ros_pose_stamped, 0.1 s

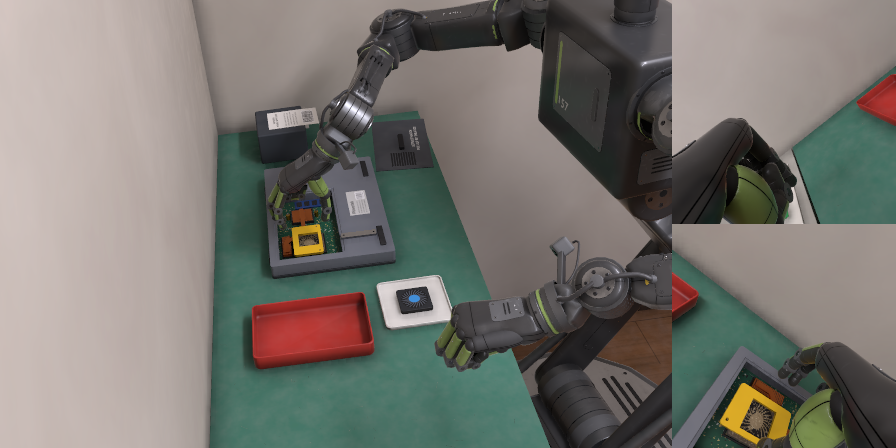R 546 -178 882, 1 0 -100, 99 -14 1, 66, tips 15 7 124, 24 87 126, 6 87 125, -10 40 66, -21 39 60. L 447 341 977, 40 -12 -91, -88 25 -42, 0, tips 22 -44 81, 17 -48 125, 6 -44 74, -10 -40 66, -22 -39 60. Base. Camera 727 1036 1769, -16 -79 -60, -96 25 -8
right_pose: {position: {x: 0.5461, y: -0.1776, z: 0.8818}, orientation: {x: 0.756, y: 0.655, z: 0.006, w: 0.004}}
right_gripper: {position: 0.0657}
right_thumb: {thumb_x: 0.0152, thumb_y: 0.0066, thumb_z: 0.1245}
right_index: {index_x: 0.0237, index_y: 0.0875, index_z: 0.1256}
right_middle: {middle_x: 0.0060, middle_y: 0.0872, middle_z: 0.1254}
right_ring: {ring_x: -0.0098, ring_y: 0.0399, ring_z: 0.0664}
right_little: {little_x: -0.0213, little_y: 0.0392, little_z: 0.0596}
left_pose: {position: {x: 0.4474, y: 0.3410, z: 0.9769}, orientation: {x: -0.589, y: 0.779, z: -0.173, w: 0.124}}
left_gripper: {position: 0.0000}
left_thumb: {thumb_x: 0.0215, thumb_y: -0.0442, thumb_z: 0.0807}
left_index: {index_x: 0.0175, index_y: -0.0477, index_z: 0.1245}
left_middle: {middle_x: 0.0058, middle_y: -0.0437, middle_z: 0.0741}
left_ring: {ring_x: -0.0099, ring_y: -0.0400, ring_z: 0.0662}
left_little: {little_x: -0.0224, little_y: -0.0390, little_z: 0.0597}
base: {forward: 0.0000, left: 0.0000, turn_left: 0.000}

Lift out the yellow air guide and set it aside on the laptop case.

right_pose: {position: {x: 0.5462, y: -0.1779, z: 0.8658}, orientation: {x: 0.756, y: 0.655, z: 0.005, w: 0.003}}
right_gripper: {position: 0.0658}
right_thumb: {thumb_x: 0.0153, thumb_y: 0.0065, thumb_z: 0.1245}
right_index: {index_x: 0.0237, index_y: 0.0876, index_z: 0.1256}
right_middle: {middle_x: 0.0060, middle_y: 0.0873, middle_z: 0.1254}
right_ring: {ring_x: -0.0099, ring_y: 0.0400, ring_z: 0.0665}
right_little: {little_x: -0.0207, little_y: 0.0392, little_z: 0.0593}
left_pose: {position: {x: 0.4475, y: 0.3409, z: 0.9768}, orientation: {x: -0.589, y: 0.779, z: -0.173, w: 0.124}}
left_thumb: {thumb_x: 0.0219, thumb_y: -0.0451, thumb_z: 0.0803}
left_index: {index_x: 0.0175, index_y: -0.0475, index_z: 0.1247}
left_middle: {middle_x: 0.0058, middle_y: -0.0437, middle_z: 0.0740}
left_ring: {ring_x: -0.0097, ring_y: -0.0402, ring_z: 0.0665}
left_little: {little_x: -0.0221, little_y: -0.0385, little_z: 0.0602}
base: {forward: -0.0001, left: -0.0001, turn_left: 0.000}
